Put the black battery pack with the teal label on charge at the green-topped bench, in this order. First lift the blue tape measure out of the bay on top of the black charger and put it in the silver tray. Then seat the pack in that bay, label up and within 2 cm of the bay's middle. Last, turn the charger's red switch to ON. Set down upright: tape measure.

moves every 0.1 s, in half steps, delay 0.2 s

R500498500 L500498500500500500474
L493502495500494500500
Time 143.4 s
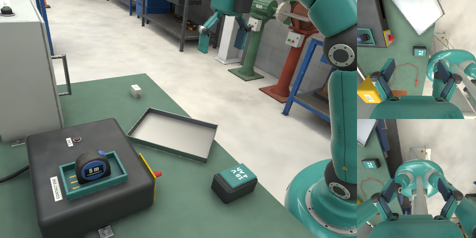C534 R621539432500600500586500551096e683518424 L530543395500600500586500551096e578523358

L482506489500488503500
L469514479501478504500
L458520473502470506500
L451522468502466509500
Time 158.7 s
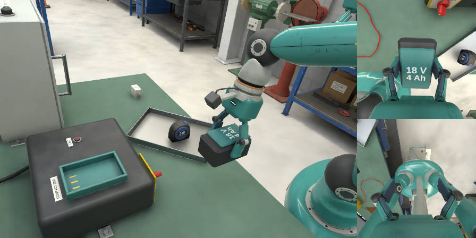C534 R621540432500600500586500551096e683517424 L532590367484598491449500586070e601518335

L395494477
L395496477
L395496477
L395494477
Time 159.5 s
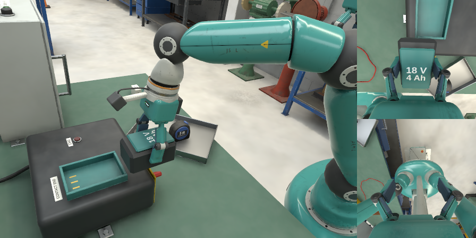C534 R621540432500600500586500551096e683517424 L487590357484598491449500586070e567530349

L418498482
L430496484
L444502488
L460508490
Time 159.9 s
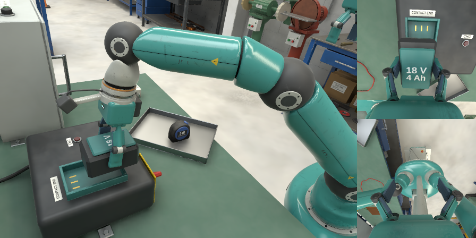C534 R621540432500600500586500551096e683517424 L469591353484598490449500586070e548546353

L476506494
hold
hold
hold
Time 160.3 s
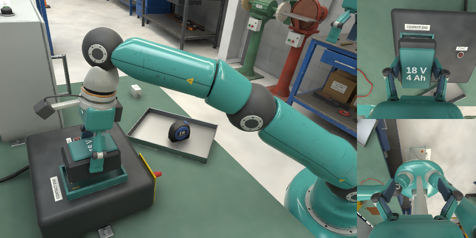C534 R621540432500600500586500551096e683518424 L462593352484598490449500586070e541557355

hold
hold
hold
L504492499
hold
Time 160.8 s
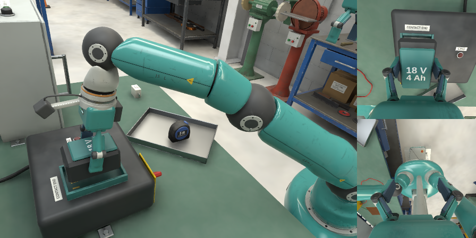C534 R621540432500600500586500551096e683518424 L463593352483598490449500586070e541556355

hold
hold
L503502500
L503512500
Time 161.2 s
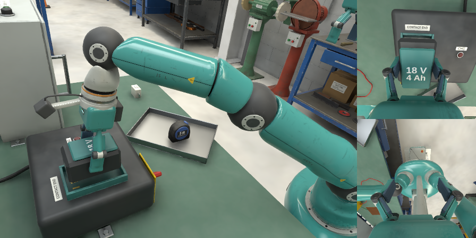C534 R621540432500600500586500551096e683518424 L463593352483598490449500586070e541556355

L502518499
L502518499
L502520499
L503526500
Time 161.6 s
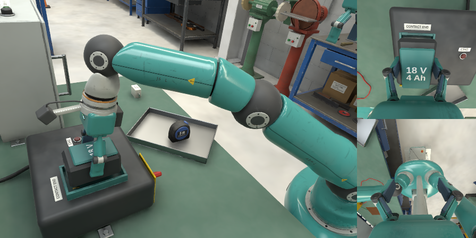C534 R621540432500600500586500551096e683517424 L463597352483598490449500586070e543553354

L503532500
L502536499
L502534499
L502530499
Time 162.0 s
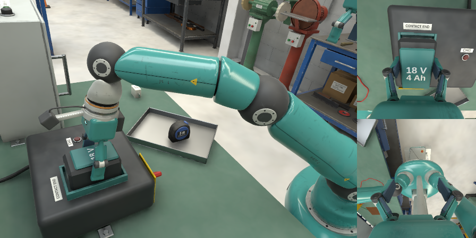C534 R622540432500600500586500551096e683517424 L463600352482598490449499586070e544551353

hold
hold
L503518500
L503508500
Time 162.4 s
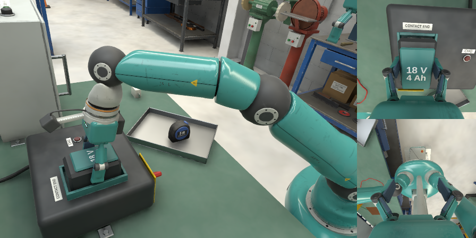C534 R622540432500600500586500551096e683517424 L463601352481598490449499586070e545551353

L503502500
L503496500
hold
hold
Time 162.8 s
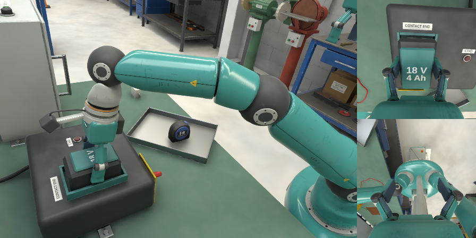C534 R621540432500600500586500551096e683518424 L463601352482598490449499586070e545551353

hold
L502500499499500496516
hold
hold
hold
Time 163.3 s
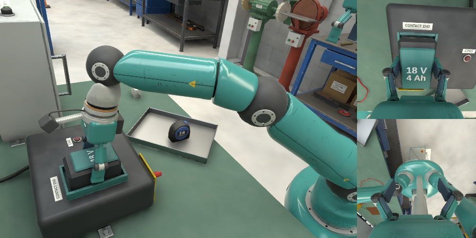C534 R622539432500600500586500551096e683518424 L463601352483598491449499586070e544552353

L503500500
L503498500
L503484500500500500500
L500462500
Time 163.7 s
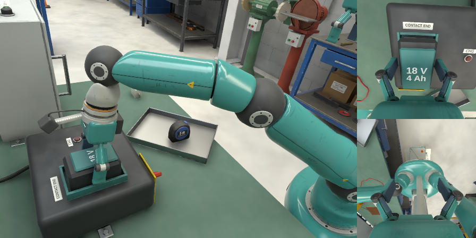C534 R621540432500600500586500551096e683518424 L463601352484598490449500586086e544553353

L508444501503500503500
L525440502508500506500
L542450503514500509500
L555472505518500511500
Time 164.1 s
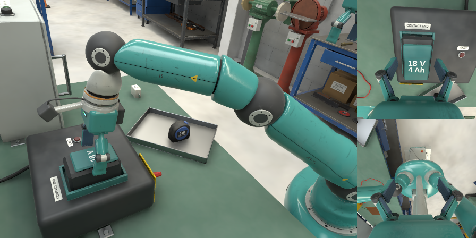C534 R621540432500600500586500551096e683518424 L466590353481598494449495586086e546549353

L559490507519500513500
L569500509522500513500
L581504511526498514500
L591508513529498517500
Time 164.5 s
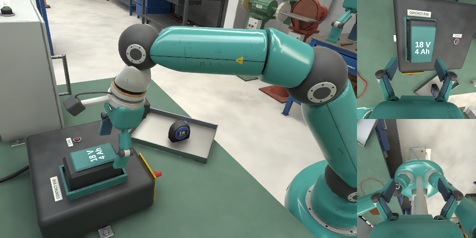C534 R621540432500600500586500551096e683518424 L477588354472596506450480584086e565531346

L594512513530500519500
L591526516530500519500
L582542521529500517500
L564554521527500516500
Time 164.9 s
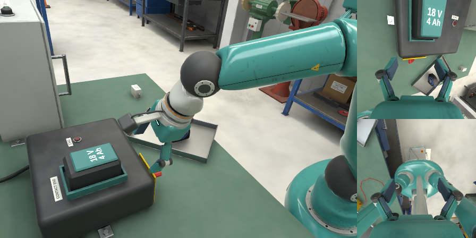C534 R622539432500600500586500551096e683518424 L497592357458587526454455577086e590519342

L541560520524500516500
L523560517522500513500
L510556515518500511500
L502546511515500511500
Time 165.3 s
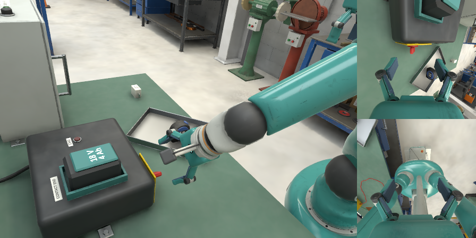C534 R621540432500600500586500551096e683518424 L507606361448575541460436566086e595518343

L501534510512500508500
L500520506507500505500
L498506501503500503500
L500498500
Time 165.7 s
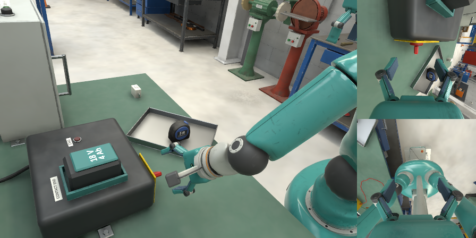C534 R621540432500600500586500551096e683518424 L507612363444569546463430561086e589520342

hold
L500496500500500500460
L494504505500500500460
L485516513500500500460
L475528520
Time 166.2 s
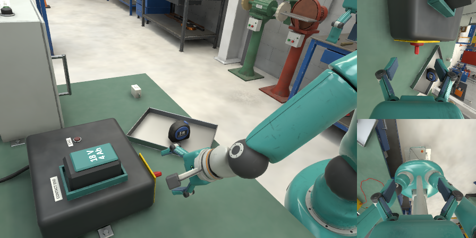C534 R622540432500600500586500551096e683518424 L507613363444569546464429561086e588520342

L469538525500500500460
L471536525500500500469
L476526518
L486514512
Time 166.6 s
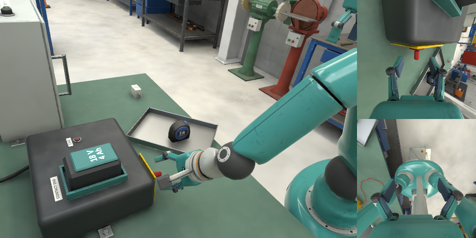C534 R621540432500600500586500551096e683518424 L501620368444569546464429561046e578524341

hold
hold
L502496499500500500464
hold
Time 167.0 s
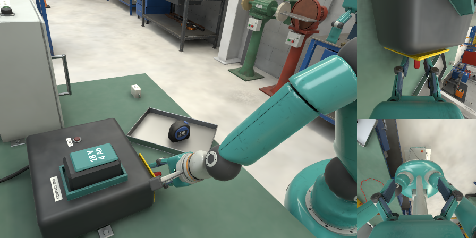C534 R621540432500600500586500551096e683517424 L499623370444569546464429561036e575525341

hold
hold
hold
hold
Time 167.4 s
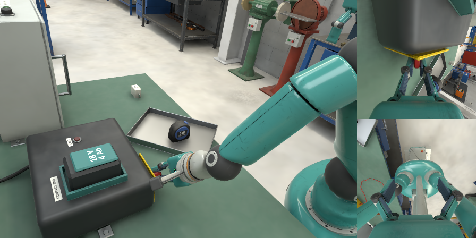C534 R621540432500600500586500551096e683518424 L499622370444569546464429561012e576525341

hold
L500498500495500497500
L502498499486500491500
L502500499481500487500
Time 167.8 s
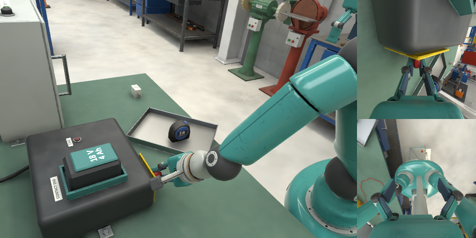C534 R621540432500600500586500551096e683517424 L499622370445570545463431562012e576525341

L502500499478500487500
L502500499479502489500
L502500499481500490500
L503500500484502490500
